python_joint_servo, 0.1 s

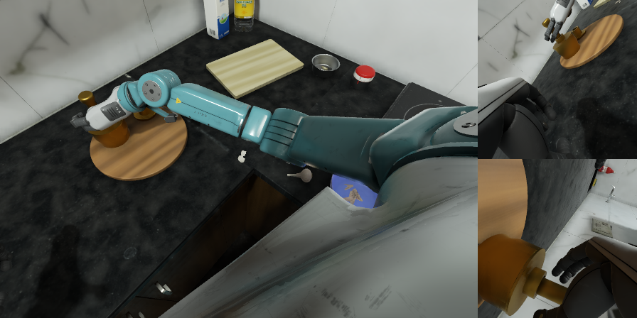R joints 49 11 -40 72 -117 37 74, 663 -8 114, 88 17 -45, -21 98 -2, 52, tips 15 14 124, 21 80 125, 4 81 125. L joints 22 79 -46 135 27 -39 47, 395 257 81, 16 -7 -98, -88 43 -18, 18, tips 17 -24 106, 17 -70 108, 6 -44 74. Torso joints 321. Base. Head -37 57. Camera 119 -42 543, 43 -32 -84, -60 -80 0
right.servo_j([0.852, 0.197, -0.699, 1.255, -2.043, 0.640, 1.297])
right.gripper.move(0.052)
right.move_thumb(0.015, 0.014, 0.124)
right.move_index(0.021, 0.080, 0.125)
right.move_middle(0.004, 0.081, 0.125)
left.servo_j([0.388, 1.382, -0.808, 2.357, 0.466, -0.675, 0.829])
left.gripper.move(0.018)
left.move_thumb(0.017, -0.024, 0.106)
left.move_index(0.017, -0.070, 0.108)
left.move_middle(0.006, -0.044, 0.074)
torso.move(0.321)
base.move(0.000, 0.000, 0.000)
head.move(-0.644, 1.001)

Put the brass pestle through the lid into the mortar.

right.servo_j([0.808, 0.240, -0.692, 1.388, -2.120, 0.675, 1.402])
right.move_thumb(0.015, 0.013, 0.124)
right.move_index(0.021, 0.081, 0.125)
left.servo_j([0.388, 1.383, -0.807, 2.358, 0.465, -0.676, 0.830])
left.move_thumb(0.017, -0.024, 0.107)
left.move_index(0.017, -0.069, 0.107)
left.move_middle(0.006, -0.044, 0.073)
